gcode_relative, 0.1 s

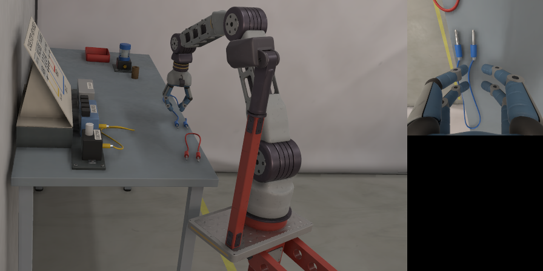R 907 -87 914, 3 -2 -100, 49 87 -1, 23, tips 19 -19 146, 18 20 147, -18 19 146, -18 -19 147. Base. Camera -600 1148 1596, 68 -63 -38, -63 -76 13

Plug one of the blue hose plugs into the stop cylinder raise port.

G91 G1 X-6.0 Y3.1 Z-5.5 A0.1 B0.3 C0.0 S22.7
